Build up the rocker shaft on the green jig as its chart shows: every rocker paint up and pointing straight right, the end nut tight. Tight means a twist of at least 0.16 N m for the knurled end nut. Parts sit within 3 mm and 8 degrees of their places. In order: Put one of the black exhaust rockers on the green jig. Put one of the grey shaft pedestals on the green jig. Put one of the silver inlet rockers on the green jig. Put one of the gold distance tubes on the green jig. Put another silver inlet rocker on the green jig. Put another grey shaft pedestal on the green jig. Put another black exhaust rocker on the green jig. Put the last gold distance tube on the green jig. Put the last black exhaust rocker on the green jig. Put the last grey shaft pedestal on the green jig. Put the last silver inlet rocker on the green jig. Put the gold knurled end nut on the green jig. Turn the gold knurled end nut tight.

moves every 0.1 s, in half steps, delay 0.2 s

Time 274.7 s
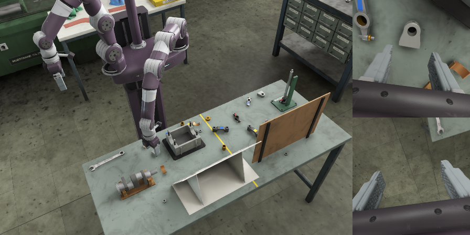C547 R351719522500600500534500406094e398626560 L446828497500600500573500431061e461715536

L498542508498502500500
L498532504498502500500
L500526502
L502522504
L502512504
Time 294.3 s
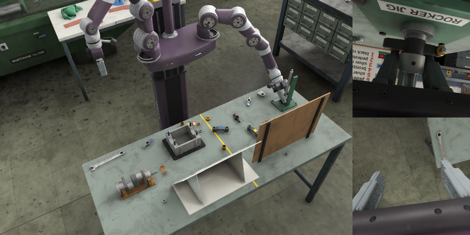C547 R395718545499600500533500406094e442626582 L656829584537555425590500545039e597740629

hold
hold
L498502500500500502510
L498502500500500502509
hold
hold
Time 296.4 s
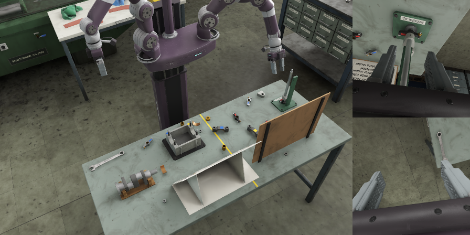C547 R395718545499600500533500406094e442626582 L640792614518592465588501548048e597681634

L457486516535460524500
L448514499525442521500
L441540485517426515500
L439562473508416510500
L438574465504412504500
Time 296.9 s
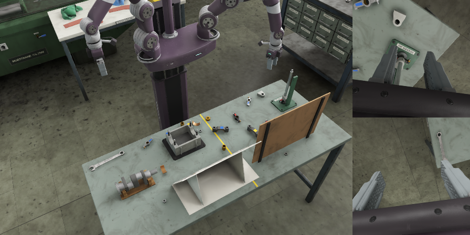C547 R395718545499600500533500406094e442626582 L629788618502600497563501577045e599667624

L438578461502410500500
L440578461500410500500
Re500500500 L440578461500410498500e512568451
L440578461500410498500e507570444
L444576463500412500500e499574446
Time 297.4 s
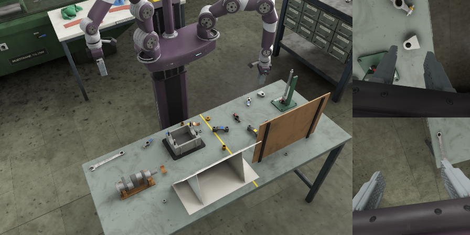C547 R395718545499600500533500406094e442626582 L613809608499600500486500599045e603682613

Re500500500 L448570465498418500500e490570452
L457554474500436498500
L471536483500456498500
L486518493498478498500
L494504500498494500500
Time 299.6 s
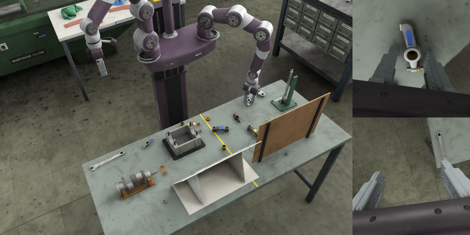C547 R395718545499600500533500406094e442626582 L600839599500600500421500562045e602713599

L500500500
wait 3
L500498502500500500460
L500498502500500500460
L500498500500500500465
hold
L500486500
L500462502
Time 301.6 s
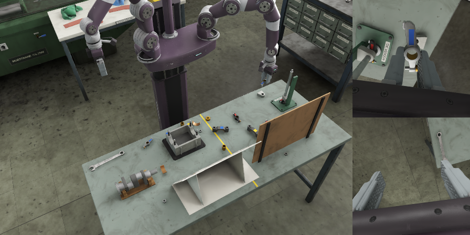C547 R395718545499600500533500406094e442626582 L622799602500600500443500582025e601676609

L587404510502532500500
L587408510502532498500
L575420508500528498500
L556440507500520500500
L534462504500512500500
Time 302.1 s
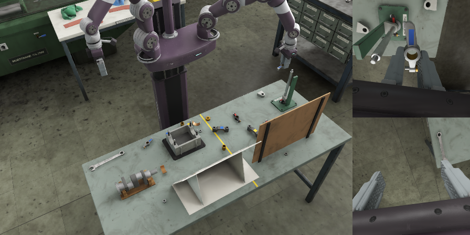C547 R395718545499600500533500406094e442626582 L646773604500600500471500596025e600666615

hold
L500494500
hold
hold
hold
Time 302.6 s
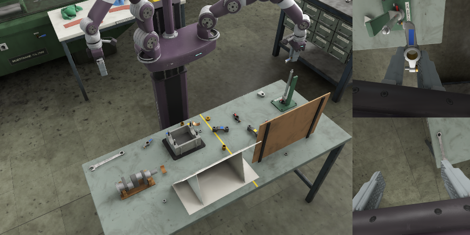C547 R395718545499600500533500406094e442626582 L654765605500600500480500598025e600666617

L497502480500496500500
L498506458500492500500
L497508444500490498500
L495512444500490498500
L496520460
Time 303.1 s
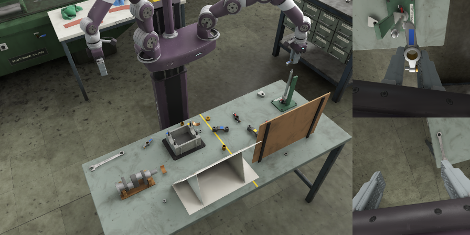C547 R395718545499600500533500406094e442626582 L654766600500600500476500597025e600667614

L497526480500496500500
L498526494
L496526502
L498518502
L498512502
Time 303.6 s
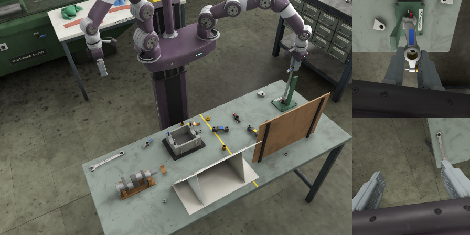C547 R395718545499600500533500406094e442626582 L654772592500600501472499596025e602672609

L498510500
L498508500
L500504500
hold
hold
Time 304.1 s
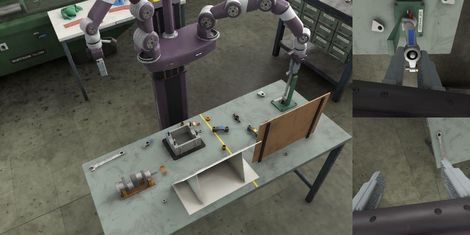C547 R395718545499600500533500406094e442626582 L653776592500600501472499596025e603675608

hold
L500508500501500490508
L500516500505500478500
L500510502509500472500
L502500502509500472500
L502498500507500476500
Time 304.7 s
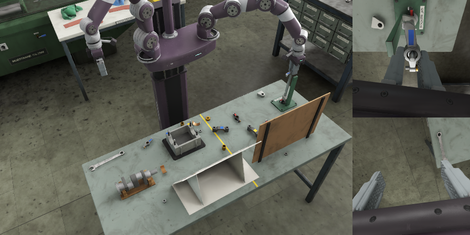C547 R395718545499600500533500406094e442626582 L653778592508600502472500596025e602674607

L500498500505502482500
L500496500505502484500
L498496500505500484500
L498498500505500484500
L498498500503500484500
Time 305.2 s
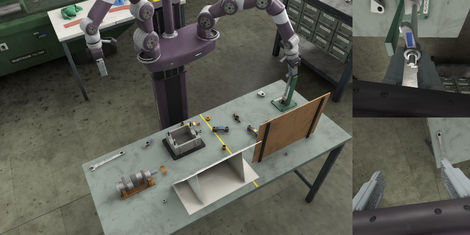C547 R395718545499600500533500406094e442626582 L654779592528596508473500596025e597670604

L498498500503500484500
L496498500505500484500
L496496500507500478500
L496496500507500472500
L496496500508500470500
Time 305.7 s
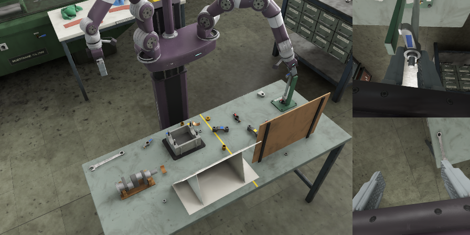C547 R395718545499600500533500406094e442626582 L654779592544589513473500596025e593671602

L498500500507500472504
L498518500503500482500e490530491
L498538500
L498564500
L498582500
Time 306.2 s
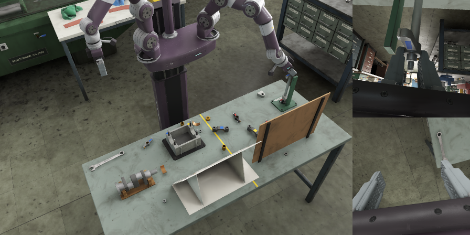C547 R395718545499600500533500406094e442626582 L654780592564574518472500596025e586678600

L498588500
L498588500
L498588500
L498586500500500500500
L498570500
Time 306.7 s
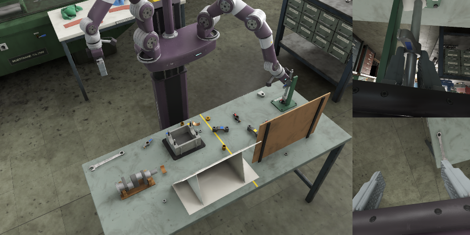C547 R395718545500600500533500406094e442626582 L654801592564574518472500596025e589697598

L498550500
L498530500
L498520500e504520498
L498514500e506514498
Re500498500 L498512500
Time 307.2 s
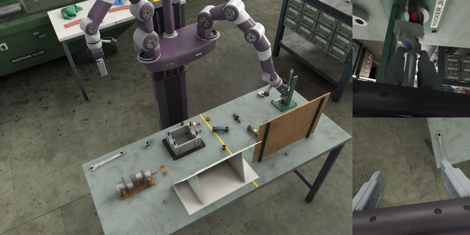C547 R395718545499600500533500406094e442626582 L654818592564574519472500596025e590714597

L498508500
hold
hold
hold
L498508500500506502500
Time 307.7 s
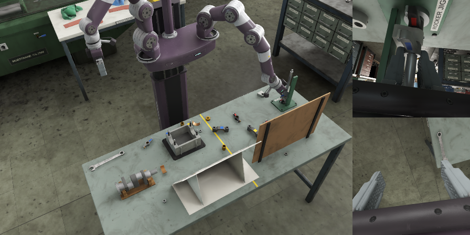C547 R395719545500600500533500406094e442626582 L654820592565574519472500596025e591716597

L498506500500510502500
L498504502500512502500
L498504502500510502510
L498504502500506502507
L498498500
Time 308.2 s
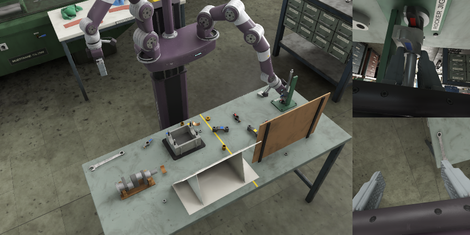C547 R395718545500600500533500406094e442626582 L655820592566574515477500597025e590715598

L486484499
L472468497
L464458496
L455460490502500502500
L434476469508502510500
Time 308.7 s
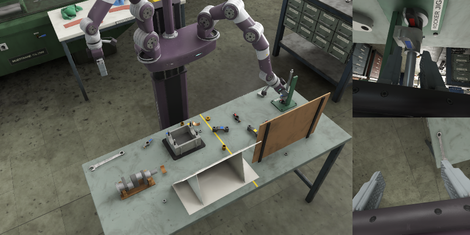C547 R395718545499600500533500406094e442626582 L651817591566574512481500598032e588712599

L409496448515506517500
L395512439517506523500
L389516438517508525512
Re498500500 L383518444515510527500e462488424
L379518450513510529500
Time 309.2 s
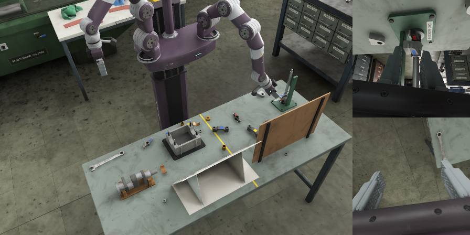C547 R395718545499600500533500406094e442626582 L632813581558580517485490598032e580702587

L378514456513510527500
L374512460511510527500
L372510464511510527500
L372510468509512528500
L373508474507512528500
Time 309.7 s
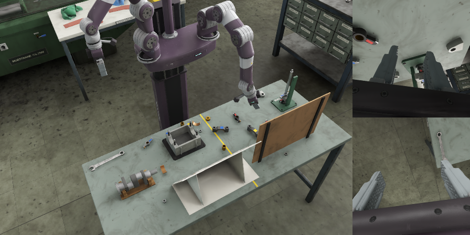C547 R395718545499600500533500406094e442626582 L599817567539589523498476597044e567700569

L371506478507512528500
L369506485507512528500
L369504487505512528500
L367502493503512526500
L368500497503514526500
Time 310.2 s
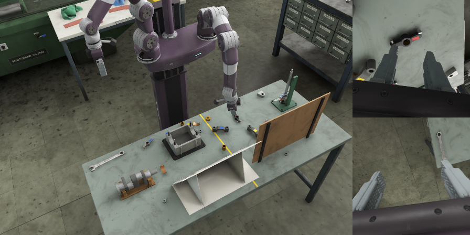C547 R395719544499600500533500406094e442626582 L564820559521594526516470594044e549698558

L370498497501520526500
L371500492497532526500
L379502488491556524500
L387502482485576521500
L391502483481586519500
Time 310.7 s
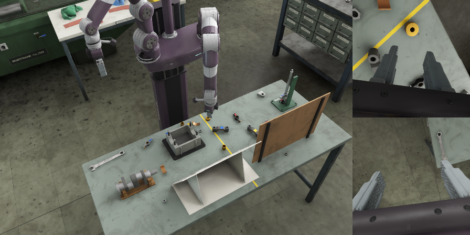C547 R395719544499600500533500406094e442626582 L532820556507596526536473590044e527697555

L391502487481588517500
L392500495481586515500
L398504503483580513500
L430522506489554511500
L468538506494526506500
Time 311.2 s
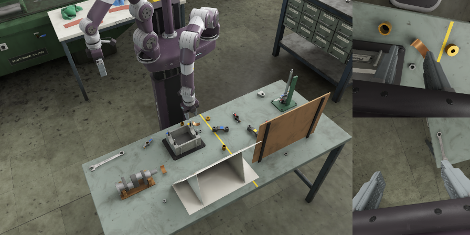C547 R395719544499600500533500406094e442626582 L499821552504600506593494537044e503696561

L490528502
hold
hold
hold
L494520504
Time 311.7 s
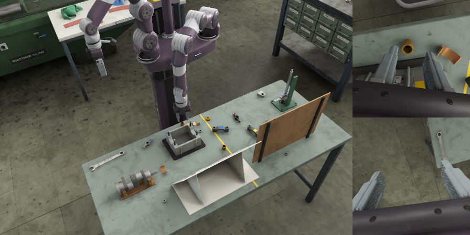C547 R395718545500600500533500406094e442626582 L489826553500600500599500512044e496701564

L490540506
L492540506
L498530504
L502526502
L502524500
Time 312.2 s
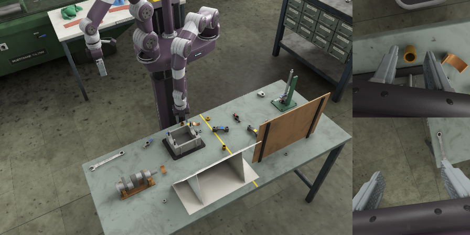C547 R395719545500600500533500406094e442626582 L487833553500600500599500512044e494708565

hold
L500502502
hold
hold
hold
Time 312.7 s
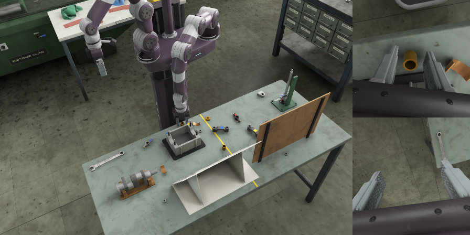C547 R395719545500600500533500406094e442626582 L487838553500600500599500512044e494713565

hold
L502500502
L504500502
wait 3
L500498502500500500460
L500498502500500500460
L502498500500500500460
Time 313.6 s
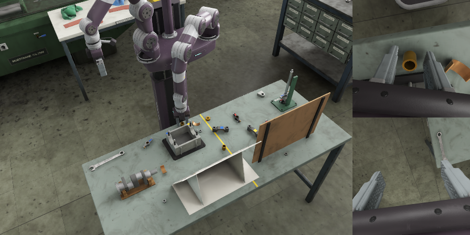C547 R395719545500600500533500406094e442626582 L487838553500600500599500512044e495713565

hold
L502486502
L502464502
L514440505500504500500
L535418512500510500500
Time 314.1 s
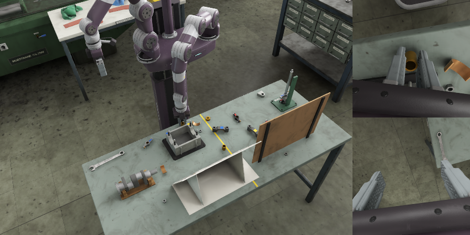C547 R395719545500600500533500406094e442626582 L487838553500600500599500512022e495712565

Re500500498 L563418521500518500500e537414484
Re500500498 L594436529502524500500e559432477
Re498502498 L610450535502528500500e579448478
L616454536502532498500
L616456536500532498500
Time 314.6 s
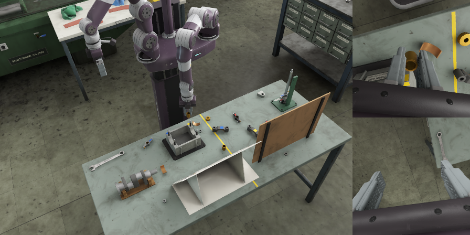C547 R394719545500600500533500406094e442626582 L500818557499600499600501500022e503692562

L616456536500530498500
L616456536500530498500
L616458536500530498500
L616458536500532498500
L616456538502532498500
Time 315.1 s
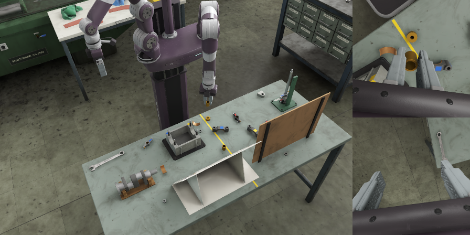C547 R395719544500600500533500406094e442626582 L531806567499600499596501471022e533680560

L616456538502530496500
L616458536500530496500
L616458534500532498500
L616456534502532498500
L616456534502530498500
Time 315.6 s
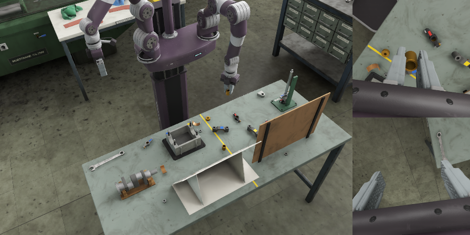C547 R395718545500600500533500406094e442626582 L563795576499600499583500445022e565669574

L614456534500530498500
L616458532500530500500
L620456532500530500500
L620456536500532498500
L618456538500532498500
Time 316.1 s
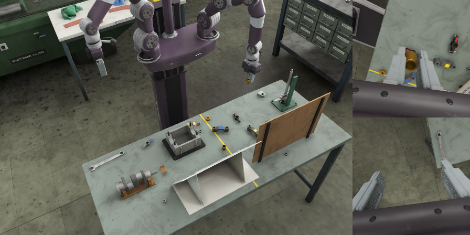C547 R395718545500600500533500406094e442626582 L593783586499600500564500423022e582659595

L618456536500530498500
L618456536502530498500
L618458536502530498500
L614458534502530500500
L598464529500526500500
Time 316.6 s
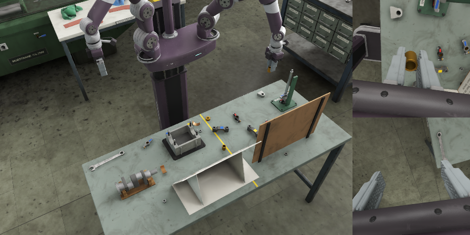C547 R395718545500600500533500406094e442626582 L625772596500600499540500408022e590656609

L573472522500520498500
L545482514500512498500
L516490507
L502496502
L498498500500500498500
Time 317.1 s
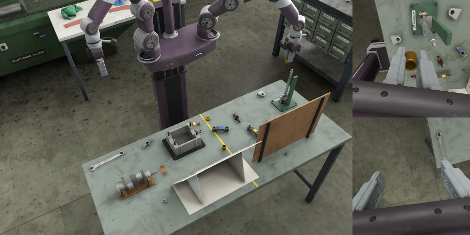C547 R395718545499600500533500406094e442626582 L647763602499600500520500402022e597661615

hold
hold
L507502484
L516506465
L522512453
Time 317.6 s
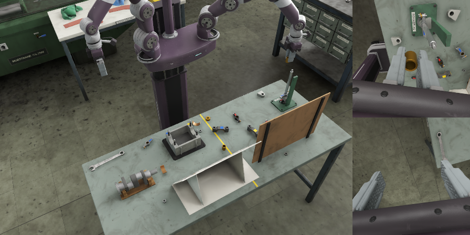C547 R395718545499600500533500406094e442626582 L648763603500600500519500402022e597661615

L524516453500500498500
L514522467
L505526488
L500526498
L498524502
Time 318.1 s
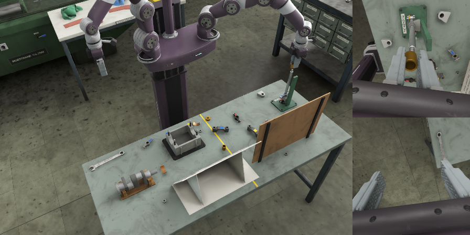C547 R395718545499600500533500406094e442626582 L653767592500600500520500402022e600669609

L498518502
L498512502
L498510500
L498508500
hold
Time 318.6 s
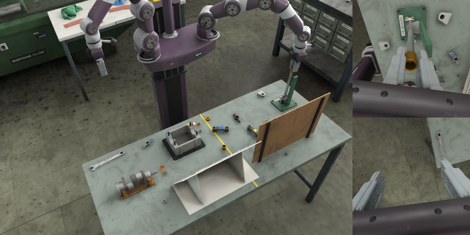C547 R395718545499600500533500406094e442626582 L653773592500600500519500402022e602673609

hold
L498498500
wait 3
L496498500
L494498500
hold
hold
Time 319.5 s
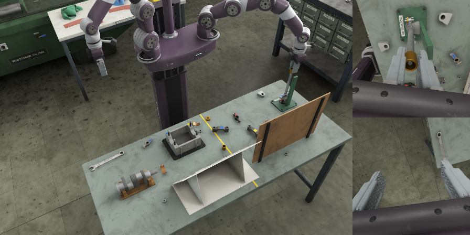C547 R395718545499600500533500406094e442626582 L653775592501600500519500402022e602674609

hold
L496508500501500490508
L496516500505500476500
L498510500506500468500
L498500500506500466500
L500496500506500470500
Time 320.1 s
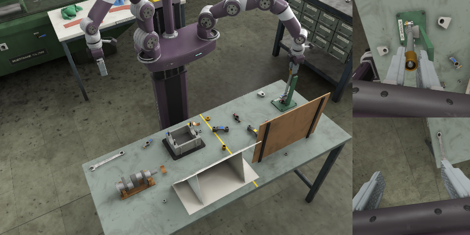C547 R395718545499600500533500406094e442626582 L653777592510600502520500402022e601672607

L500496500505500478500
L500496500503500482500
L498496500503500482500e486494493
L498496500503500482500
L498498500503500482500
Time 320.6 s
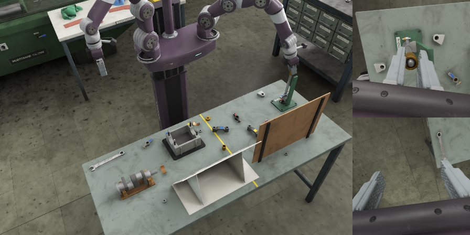C547 R395718545499600500533500406094e442626582 L654777592534594507520500402022e596669604

L498496498503500482500
L498496500503500482500
L498496500505500476500
L498496502506500468500
Re500500500 L500496502508500464500e462534496
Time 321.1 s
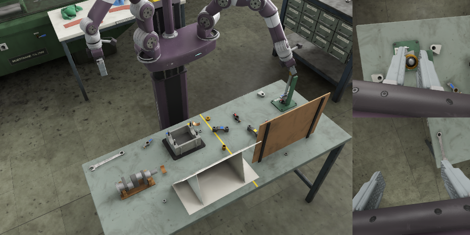C547 R395718545499600500533500406094e442626582 L654777592550586510519500402022e589671603

L500500500506500466504
L500520500503500480500
L500544500
L498572500500500500500
L498590500
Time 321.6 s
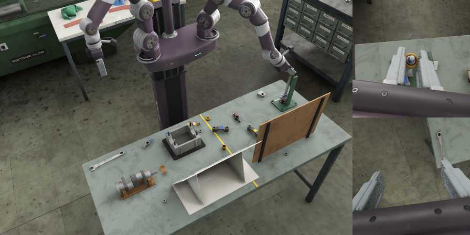C547 R395718545500600500533500406094e442626582 L654778592572568514520500402022e581681602

L498598500
L498596500
L498584502
L498566502
L498544502
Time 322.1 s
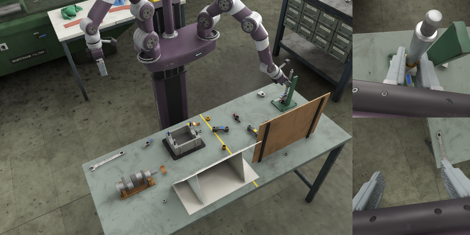C547 R395718545500600500533500406094e442626582 L654802592571568515520500402022e585701600

L498524500
L498516500
L498514502
L498508500
hold
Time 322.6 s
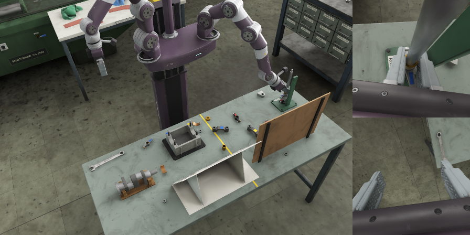C547 R395718545499600500533500406094e442626582 L654814592572568514520500402022e586713599

hold
L498504502
L498502502500500502510
L498502502500500500505
hold
hold
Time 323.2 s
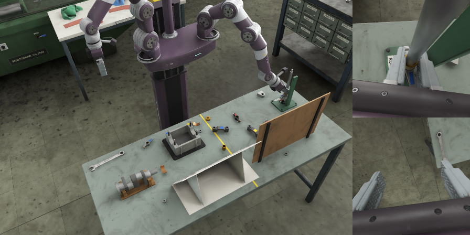C547 R395718545500600500533500406094e442626582 L654814592572568514519500402026e586713599

L496496502
L484484499
L470470496
L462464494500500502500
L455466488500498504500
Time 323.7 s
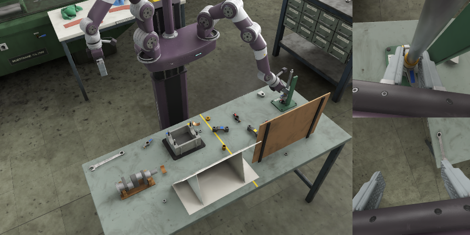C547 R395718545499600500533500406094e442626582 L653813592572568514519500402027e585712599

L436474471499496514500
L415484452495494526500
L403494439492490534500
L399502433492490540500
L396504429490490543500
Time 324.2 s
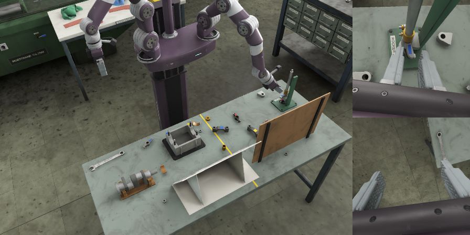C547 R395718545499600500533500406094e442626582 L637806585564575514522500402027e579699593

L396506429488488543500
L394506429488488541500
L393508433488490541500
L389506441488490537500
L383506450488488533519
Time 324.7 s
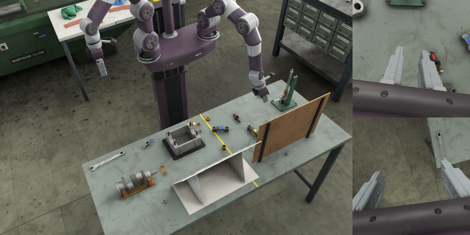C547 R395718545499600500533500406094e442626582 L610808566532594511531500405027e575689579

L378506462487488527500
L377506474489490523500
L373506488493490516500
L372508500495488512500
L370508511496488508500
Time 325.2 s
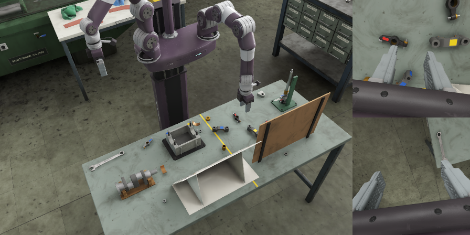C547 R395718544499600500533500406094e442626582 L578809553506600502540500409046e568685566

L371508521498490504500
L373508522498490502500
Re498500500 L375508524498490500500e391508518
L379508524500490500500e393508515
Re502502502 L387506522500492500500e401506513
